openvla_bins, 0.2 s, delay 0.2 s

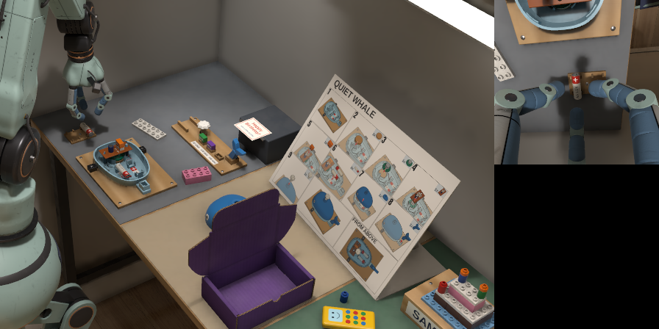R -386 -133 1928, -2 77 63, -100 -2 -2, 32, tips 0 -24 147, 21 12 147, -20 12 147. Base. Camera 1204, 6 -78 -62

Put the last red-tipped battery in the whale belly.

124 132 136 130 96 99 57 128 128 128 128 128 128 128 128 128 128 128 128
